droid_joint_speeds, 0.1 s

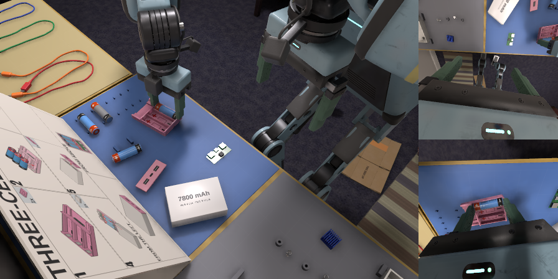R joints 128 35 -102 106 -87 80 -133, 497 -145 29, 0 1 -100, -38 93 1, 64. L joints 149 33 -88 111 117 -97 80, 417 114 241, 0 0 -100, 0 -100 0, 110. Torso joints 332. Camera 731 326 595, -37 -48 -80, -82 57 4

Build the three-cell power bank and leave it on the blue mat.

[0.00, 0.00, 0.00, 0.01, -0.01, 0.00, 0.01, 0.31, 0.00, 0.00, 0.00, 0.00, 0.00, 0.00, 0.00, 0.00, 0.000]
